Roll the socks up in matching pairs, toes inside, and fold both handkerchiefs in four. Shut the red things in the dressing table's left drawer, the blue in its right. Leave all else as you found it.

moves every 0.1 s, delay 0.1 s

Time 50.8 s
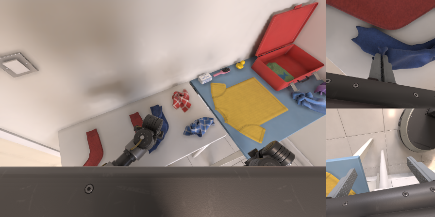C560 R610691280500600500414500449110e560642221 L493700314500600502536498593004e446644251 E500560

L491506492498504500500
L495503496
hold
hold
hold
hold
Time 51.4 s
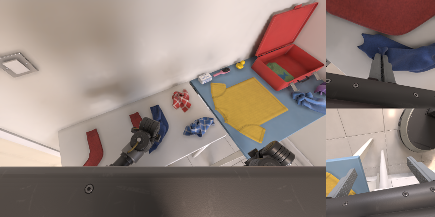C560 R610691280500600500414500449110e560642221 L490702312500600500539500592004e445644249 E500560

L499505500500502500500
L499510500500504500500
L499512500500505500500
L499512500500505500500
L498512500500505500500
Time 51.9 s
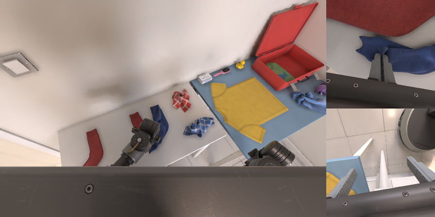C560 R610691280500600500414500449110e560642221 L489707312500600500546500589004e446644248 E500560

L499511500500504500500
L499506500500503500500
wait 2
L500500500
hold
L500501501
L500503501
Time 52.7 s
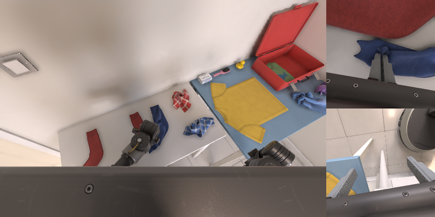C560 R610691280500600500414500449110e560642221 L489710312500600500549500587004e447644248 E500560

L501503500
L501503500
L500503500
L500503500
L500504500
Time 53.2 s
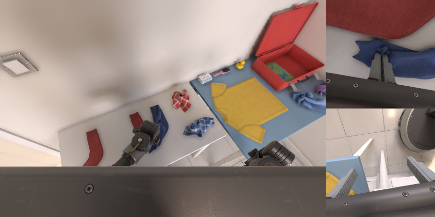C560 R610691280500600500414500449110e560642221 L489711312500600500549500587004e447644249 E500560

L500504500
L500500500
hold
hold
hold
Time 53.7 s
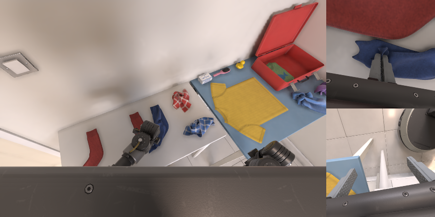C560 R610691280500600500414500449110e560642221 L489712312500600500549500587004e447644249 E500560

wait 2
L499500500500500500510
L499501498500500500505
L498501497500500500512
L498500497
L497500496499500500516
L497500496
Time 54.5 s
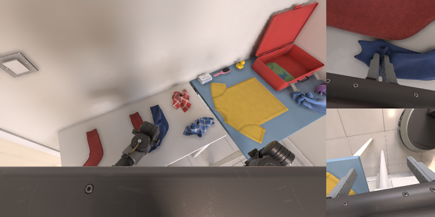C560 R610691280500600500414500449110e560642221 L489712311500600500549500587022e446644247 E500560

L498500497500500500507
L498500496
L497500496500500500508
L497500496
L497500497500500500508
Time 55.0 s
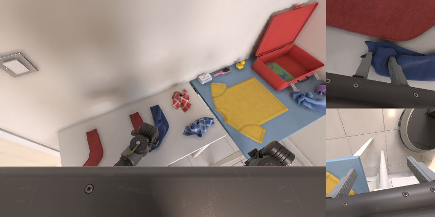C560 R610691280500600500414500449110e560642221 L487712309500600500549500587038e445644245 E500560

L497500496
L498500497
L499500498
hold
hold
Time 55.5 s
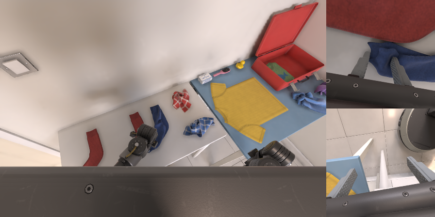C560 R610691280500600500414500449110e560642221 L486712308500600500549500587046e444644244 E500560

hold
L500494499
L500487499
L498482498500499500500
L496480497500498500500
L491481494500496500500
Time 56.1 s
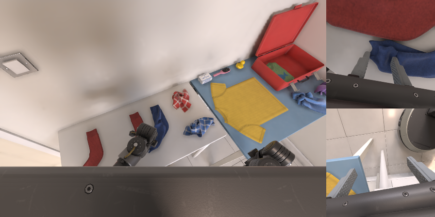C560 R610691280500600500414500449110e560642221 L486706307500600500548500588046e442644243 E500560

L486482491500495500500
L479485488500495500500
L475488487500496500500
L476493488500496500500
L481496491
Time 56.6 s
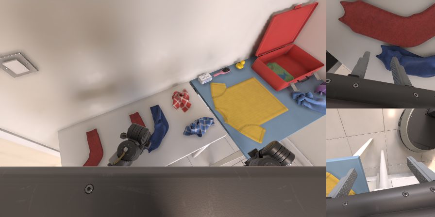C560 R610691280500600500414500449110e560642221 L476697302500600500541499591046e433644236 E500560

L489499495
hold
hold
hold
L493500497499499500500
